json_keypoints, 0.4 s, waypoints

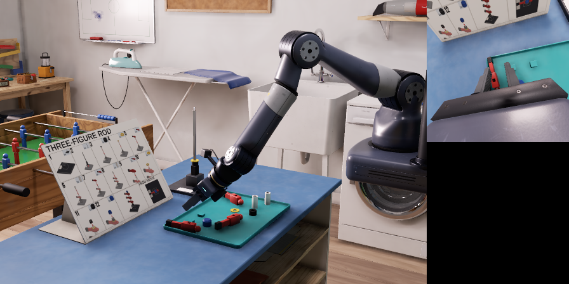R 532 421 823, 70 6 -71, 10 -100 1, 32. Base. Camera -308 1640 1407, 51 -82 -26, -85 -53 0
{"arm": {"points": [448.3, 413.1, 907.8, 529.9, 446.4, 822.3, 535.0, 394.8, 822.8]}, "base": [0.0, 0.0, 0.000]}

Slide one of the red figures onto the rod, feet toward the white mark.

{"arm": {"points": [439.5, 429.9, 901.8, 520.8, 466.7, 817.5, 527.0, 415.3, 816.9]}, "base": [-0.1, 0.0, 0.000]}
